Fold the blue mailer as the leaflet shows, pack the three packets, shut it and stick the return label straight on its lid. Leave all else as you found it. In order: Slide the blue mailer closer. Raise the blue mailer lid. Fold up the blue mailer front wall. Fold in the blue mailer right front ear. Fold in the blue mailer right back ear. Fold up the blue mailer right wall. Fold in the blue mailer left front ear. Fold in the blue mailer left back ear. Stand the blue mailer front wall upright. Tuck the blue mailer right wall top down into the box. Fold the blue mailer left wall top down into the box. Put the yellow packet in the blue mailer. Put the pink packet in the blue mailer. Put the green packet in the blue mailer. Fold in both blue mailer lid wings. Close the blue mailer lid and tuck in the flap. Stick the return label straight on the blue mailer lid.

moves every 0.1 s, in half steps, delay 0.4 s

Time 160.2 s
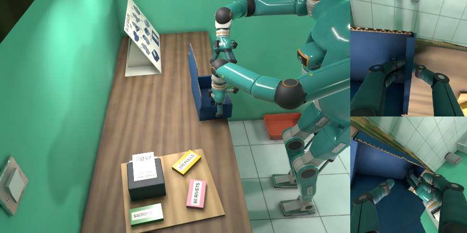C542 R542687520494581442565459436060t500460646i512538647m488537647e582658617 L533719489499600500510500401003t500510643i512490645m488490645e579648431

R493522411466504519500 L471506458498516500500
R491526415466506519500 L478506468500512500500m500515494
R490528421468506520500 L489506483
R488528425468506520500
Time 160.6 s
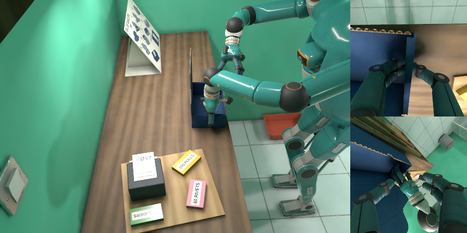C542 R545685500481563425569454444060t500461646i512538647m488537647e583669611 L524719476500600500493500400003t500510643i512490645m488490645e581649427

R487530431466504519500
R483532434471504518500
R477530438485504511500
R478524448496502504500
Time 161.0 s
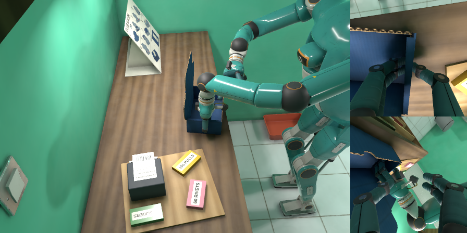C542 R543689481471539413574451454060t500461646i512538647m488537647e586684600 L520719469500600501485501401003t500510643i512490645m488490645e581648427

R486514473
R494508494
Lt500476486m500514494
hold
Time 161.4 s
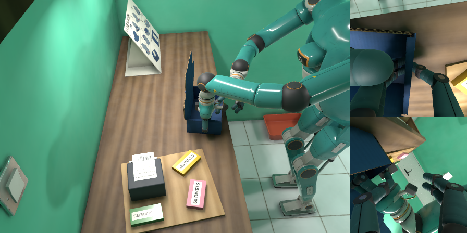C542 R539694466465518408578451461060t500461646i512538647m488537647e591694588 L520719469500600501485501401003t500510643i512490645m488490645e581648427

hold
hold
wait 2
R500514496498500502500
R502526494498500504500
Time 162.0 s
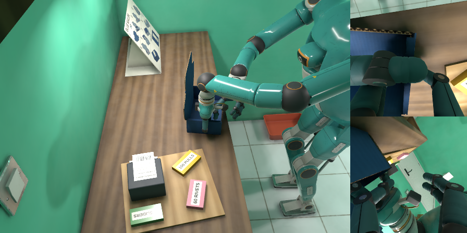C542 R538696463465517408578451461060t500461646i512538647m488537647e590694584 L520719469500600500485501401003t500510643i512490645m488489645e581648427

R502528496
R500522498
R500522500
R500526500
R500526500t500498500
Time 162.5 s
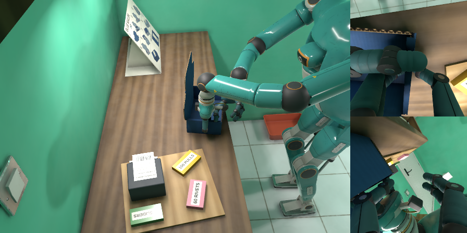C542 R538699462465516408579452461060t500461646i512538647m488537647e591695584 L520719469500600501485501401003t500510643i512490645m488489645e581648427

Rt500496500
R502524498t500495500
Rt500494501
Rt500493501
